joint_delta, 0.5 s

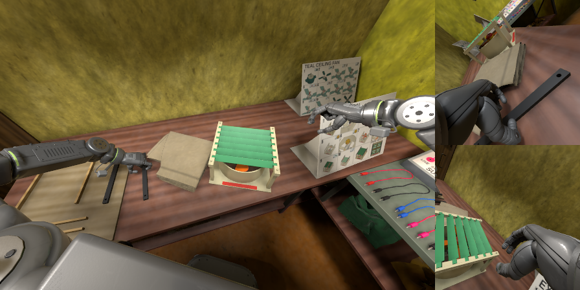R joints 71 63 -62 102 100 -49 -10, 557 -195 1090, 13 31 -94, 68 66 31, 25, tips 13 20 104, 20 58 105, 6 58 105, -9 34 55, -18 33 50. L joints 76 85 -114 91 138 -37 -87, 396 429 827, 1 0 -100, -55 83 0, 21, tips 13 -15 91, 14 -60 91, 6 -37 62, -9 -33 55, -18 -33 50. Torso joints 746. Base. Head 14 49. Camera 129 20 1413, 64 16 -75, 25 -97 0

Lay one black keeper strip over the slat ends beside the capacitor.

R500500500500500500500501t500500500i500500500m500500500r500500500l499500499 L485488498488521510478498t500497499i500499500m499500500r500499500l500500500 B500500500 E499500
